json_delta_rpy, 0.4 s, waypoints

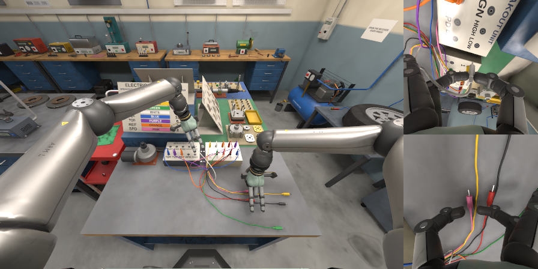R 428 -235 30, -10 -1 -99, -99 -6 10, 18, tips 0 -19 129, 23 103 129, 0 17 131, -23 101 131. L 665 32 154, 2 -31 -95, 98 21 -5, 6, tips 0 13 128, 23 -98 134, 0 -10 131, -23 -104 128. Base. Head 0 44. Camera 140 -2 688, 72 0 -70, 0 -100 0

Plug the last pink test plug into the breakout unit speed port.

{"right": {"position": {"x": 0.1, "y": 0.7, "z": -6.0}, "rotation": {"roll": 0.1, "pitch": -0.2, "yaw": 0.0}, "thumb": {"thumb_x": 0.0, "thumb_y": 0.1, "thumb_z": 0.1}, "index": {"index_x": 0.0, "index_y": -0.3, "index_z": 0.1}, "middle": {"middle_x": 0.0, "middle_y": -0.1, "middle_z": 0.1}, "ring": {"ring_x": 0.0, "ring_y": 2.4, "ring_z": -2.3}}, "left": {"position": {"x": 7.6, "y": 0.9, "z": -45.5}, "rotation": {"roll": 2.3, "pitch": 0.9, "yaw": 2.6}, "grip": 0.00, "thumb": {"thumb_x": 0.0, "thumb_y": -17.4, "thumb_z": -12.2}, "index": {"index_x": 0.0, "index_y": -2.1, "index_z": -1.9}, "middle": {"middle_x": 0.0, "middle_y": 26.9, "middle_z": -21.1}, "ring": {"ring_x": 0.0, "ring_y": -0.3, "ring_z": -0.3}}, "base": {"forward": -0.1, "left": 0.1, "turn_left": 0.0}, "head": {"pan": -0.1, "tilt": 0.0}}
